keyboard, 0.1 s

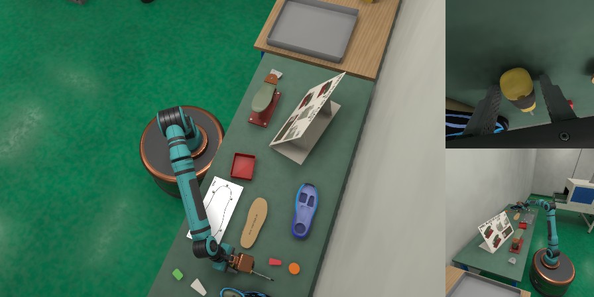R -81 1568 165, 53 82 -22, 39 0 92, 49. Base. Camera 1588, -8 90 43, 100 9 0

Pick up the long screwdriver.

-
